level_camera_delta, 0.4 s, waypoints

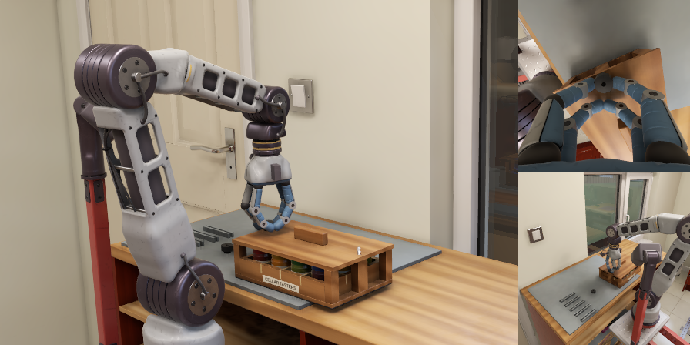R 2 491 1683, 0 100 0, 93 0 37, 21, tips 18 -18 147, 18 19 147, -18 6 142, -18 -7 143. Base. Camera 601, -1 22 98, 100 5 0

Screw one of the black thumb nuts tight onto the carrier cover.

R484500502500605500485t501512496i500485495m500498499r500502499 B500500500
